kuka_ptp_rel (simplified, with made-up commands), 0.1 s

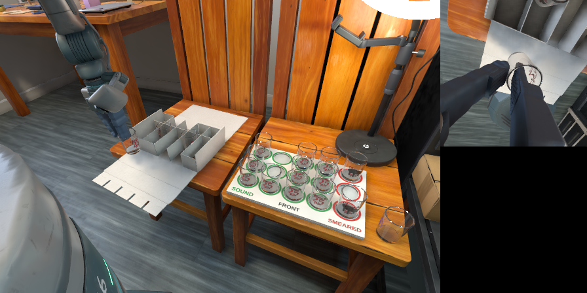R joints -71 61 100 -12 22 -135, 217 488 529, 6 -8 -100, 60 -79 10, 9. Torso joints 32. Base. Camera 249 -139 901, 31 72 -62, 90 -44 -7

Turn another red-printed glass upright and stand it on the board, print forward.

PTP_REL {A1 2.17, A2 -1.22, A3 0.57, A4 0.68, A5 1.38, A6 1.47}
GRIP(6.9)
